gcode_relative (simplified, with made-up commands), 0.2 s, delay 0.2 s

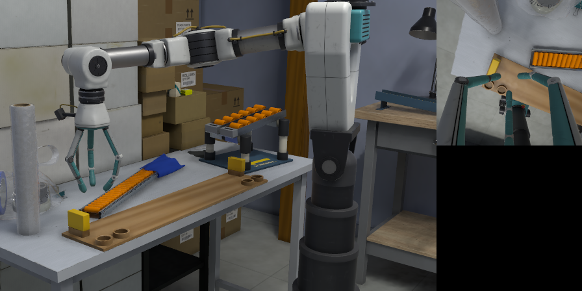R 547 170 867, 0 0 -100, -35 -94 0, 46, tips 0 -29 199, 25 14 199, -26 14 199. Base. Camera -218 1335 1307, 35 -91 -24, -93 -36 2

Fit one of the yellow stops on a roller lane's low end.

G91 G1 X0.7 Y2.9 Z-9.7
